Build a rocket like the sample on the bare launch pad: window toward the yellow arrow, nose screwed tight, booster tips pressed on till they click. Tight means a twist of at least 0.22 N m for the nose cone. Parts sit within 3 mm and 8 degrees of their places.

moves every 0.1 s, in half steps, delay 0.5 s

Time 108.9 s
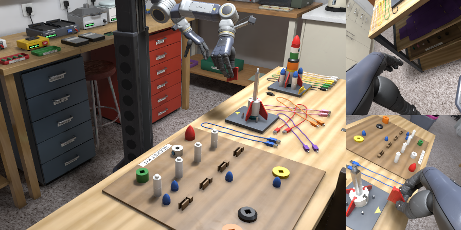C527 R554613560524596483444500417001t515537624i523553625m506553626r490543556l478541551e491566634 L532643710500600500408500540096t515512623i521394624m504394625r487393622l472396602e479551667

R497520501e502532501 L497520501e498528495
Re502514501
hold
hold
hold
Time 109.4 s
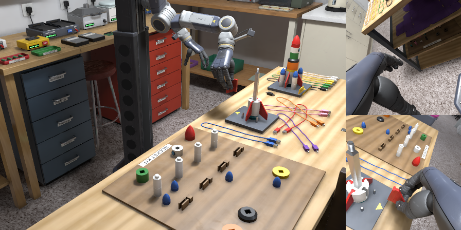C527 R554625560524596483444500417001t515537624i523553625m506553626r490543556l478541551e491576634 L532655710500600500408500540096t515512623i521394624m504394625r487393622l472396602e479562667

L500500500
hold
R495502502
R491506504501500498500e481510485
R487510504499502497500t500510497m500495497e466516471
R482514504498502495500e457520462
R479514505498500495500e448520453
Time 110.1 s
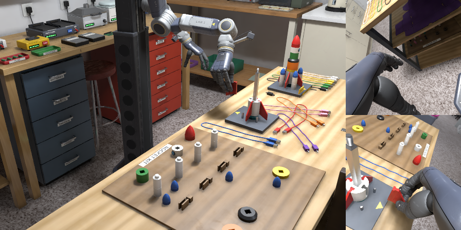C527 R554627560524596483444500417001t515537624i523553625m506553626r490543556l478541551e491580635 L531657710500600500408500540096t515512623i521394624m504394625r487393622l472396602e479565667

R478512502497500494500e444520439
R480510499497500494500e446516427
R485506494497500494500e452512414
R489500490497498494500e460504407
R493494487497498494500
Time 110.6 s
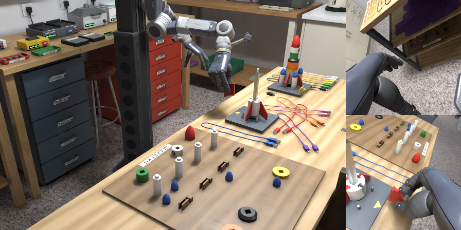C527 R552629561526595482443500418001t515537624i523553625m507553625r490543556l478541551e484583629 L532657710500600500408500540096t515512623i521394624m504394625r487393622l472396602e479565667

R499488488497498492500e480492404
R500486487497500494500e490488402 L499500502
R506482489496498495500e501482412
R509480491496498495500e508480428
R508482493496498495500e510482442
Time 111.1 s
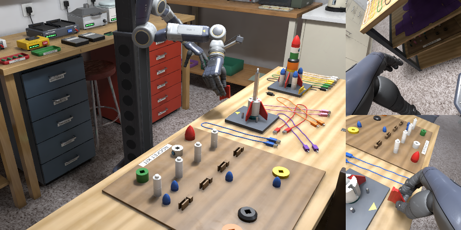C527 R548631560532592479444500417001t515537624i523552625m507553625r490543556l478541551e470587608 L531656710500600500408500540096t515512623i521394624m504394625r487393622l472396602e479565667

R507486495e509486457
R504490497e507492474
R502494501e504496488
hold
R499498502498500499500
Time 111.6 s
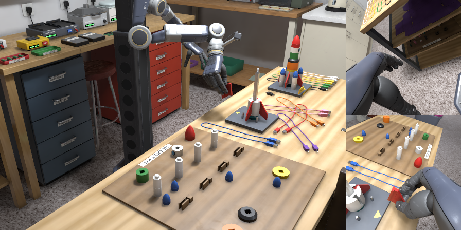C527 R550627557538589475445500417001t515537624i523552625m507553625r490543556l478541551e468583585 L531656710500600500408500540096t515512623i521394624m504394625r487393622l472396602e479565667

hold
hold
R504488502502502501500
R511474501503504504500
R523472499504510509500
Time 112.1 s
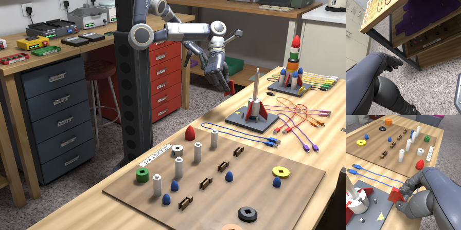C527 R551625556539589475446500416001t515537624i523552625m507553625r490543556l478541551e470581578 L531656710500600500408500540096t515512623i521394624m504394625r487393622l472396602e479565667

R535482498507514513500
R543490500510516514500
R547494500513518514500
R547500497511516510500
R537512490506508505500
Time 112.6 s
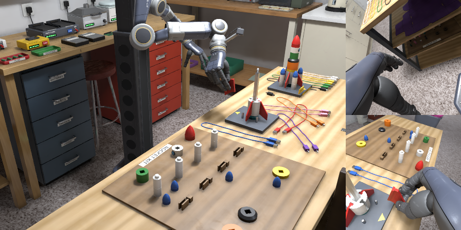C527 R552622556538589475444500417001t515537624i523552625m507553625r490543556l478541551e472581579 L531656710500600500408500540096t515512623i521394624m504394625r487393622l472396602e479565667

R526520484
R520522483500500500500
R514516490
R507506495
hold
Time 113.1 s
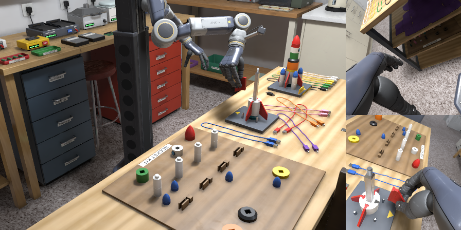C527 R563621555523595479432500426001t515537624i523552625m507553625r490543556l478541551e494576574 L532656710500600500408500540096t515512623i521394624m504394625r487393622l472396602e479565667

hold
hold
hold
hold
hold
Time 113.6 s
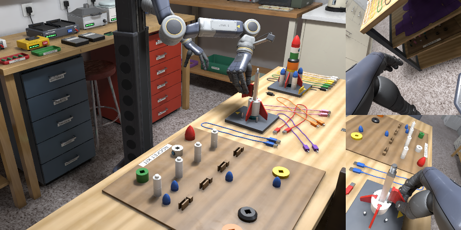C527 R568625551521595480432500427001t515537624i523552625m507553625r490543556l478541551e500574573 L531656710500600500408500540096t515512623i521394624m504394625r487393622l472396602e479565667

hold
R498498504
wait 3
R498504504496498503500
R497506505494494503500
R497506505494494503500
R498506504
hold
R499500502498500499500
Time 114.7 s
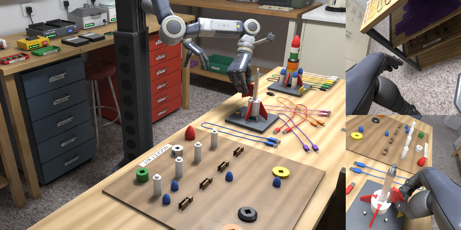C527 R568625551521595479432499427001t515537624i523552625m507553625r490543556l478541551e499574573 L531656710500600500408500540096t515512623i521394624m504394625r487393622l472396602e479565667

hold
Rt502510497m499496498
hold
hold
R498498499
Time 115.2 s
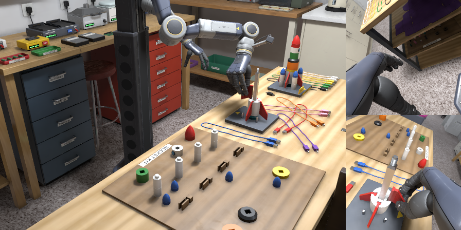C527 R568627552520595477434495425001t515537624i523552625m507553625r490543556l478541551e500574574 L531656710500600500408500540096t515512623i521394624m504394625r487393622l472396602e479565667

R498500499
R498502499
R497502501
R499502502
R499502502
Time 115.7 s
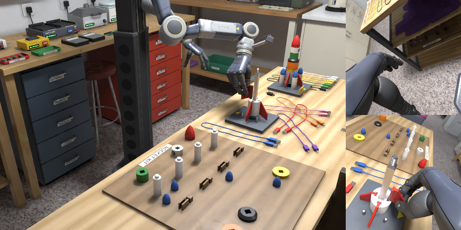C527 R568627552520595476434495425001t515537624i523553625m506553625r490543556l478541551e500575574 L531656710500600500408500540096t515512623i521394624m504394625r487393622l472396602e479565667

hold
hold
hold
hold
hold
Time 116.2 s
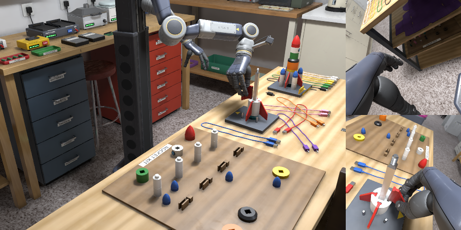C527 R568628552520595476434495425001t515537624i523552625m506553625r490543556l478541551e500575574 L531656710500600500408500540096t515512623i521394624m504394625r487393622l472396602e479565667

R499496502
R499492502
R497492501500498500500e500496491
R497494501
R497496501500498500500
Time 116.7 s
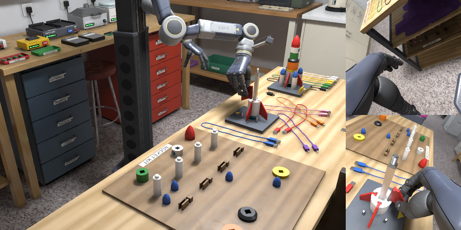C527 R568628552520595476434495425001t515537624i523552625m506553625r490543556l478541551e500575574 L531656710500600500408500540096t515512623i521394624m504394625r487393622l472396602e479565667

hold
Rt500510497
hold
hold
R499502502
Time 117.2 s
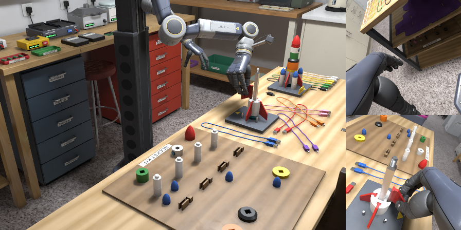C527 R568627552520595476435495424001t515537624i523553625m506553625r490543556l478541551e499574573 L532656710500600500408500540096t515512623i521394624m504394625r487393622l472396602e479565667

R501504503
R501504503
R499502502
R499502502
R499502502
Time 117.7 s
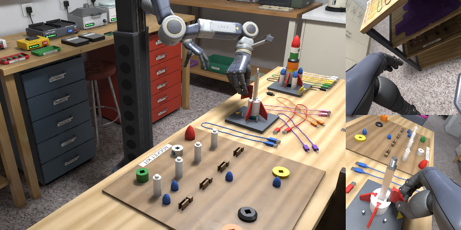C527 R568627552520595476435495424001t515537624i523552625m506553625r490543556l478541551e499574573 L531656710500600500408500540096t515512623i521394624m504394625r487393622l472396602e479565667

hold
hold
hold
hold
hold
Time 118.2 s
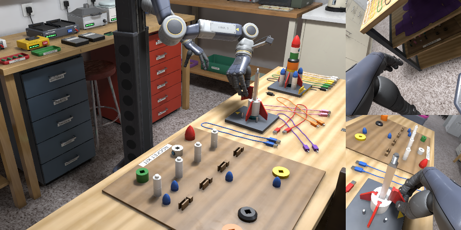C527 R568628552520595476435495424001t515537624i523553625m506553625r490543556l478541551e500574573 L531656710500600500408500540096t515512623i521394624m504394625r487393622l472396602e479565667

R497508501501498498500
R496516500502498496500
R496526500
R497534501
R499538502
R499536502
R497528501
R499518502
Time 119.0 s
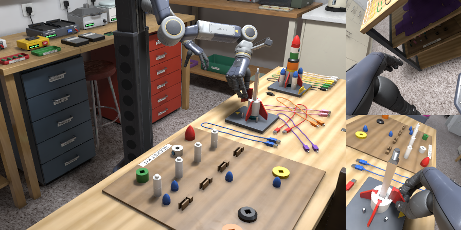C527 R568631552522595477436497423001t515537624i523552625m506553625r490543556l478541551e499575573 L531656710500600500408500540096t515512623i521394624m504394625r487393622l472396602e479565667

R499508502
hold
hold
hold
hold
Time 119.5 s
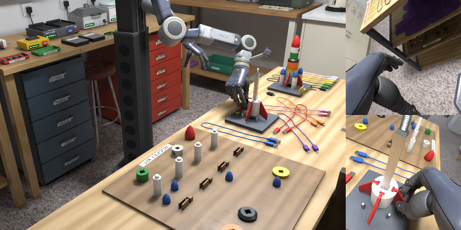C527 R568640552522595477436497423001t515537624i523552625m506553625r490543556l478541551e499576576 L532656710500600500408500540096t515512623i521394624m504394625r487393622l472396602e479565667

Rt500505499i499497499m500498500
Rt500499500i500499500m500499500
Rt500499500i500502500m500501500
R496498503t500497500i500503500m500503500
R487486511t500497500i500504500m500505500
R476470519t500493500i500509500m500510500r500499502l500499502
R465446524t500488500i500514500m500514500r500498505l500499504e463510497
R459426522500498500500t500491500i500512500r500499504l500499503e458508494
R456418502503492504500r500498506l501499505e451508490
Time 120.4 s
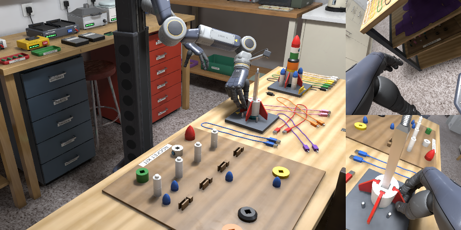C527 R568641552522595477436497423003t515535625i523553626m506553626r490543556l478541551e500576576 L531656710500600500408500540096t515512623i521394624m504394625r487393622l472396602e479565667

R451420477505486507500e447504486
R450430449506482510500r500499504l501499504e441498478
R451438429508478511500l500500502e444492473
R453442421508476511500r500500502l500500501e448486466
R453444421507476513500e451480463
